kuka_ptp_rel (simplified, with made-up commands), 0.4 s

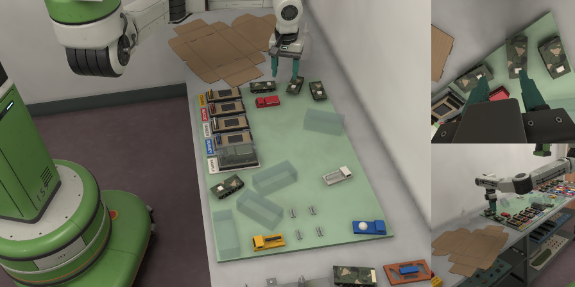R joints -92 77 90 76 -78 -86 -71, 678 421 76, 0 -1 -100, 100 -7 0, 52. Torso joints 314. Base. Camera 802 -723 935, -22 67 -71, 97 23 -8

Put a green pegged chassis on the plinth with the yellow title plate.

PTP_REL {A1 4.98, A2 -1.39, A3 -0.51, A4 -8.08, A5 0.93, A6 1.92, A7 6.04}
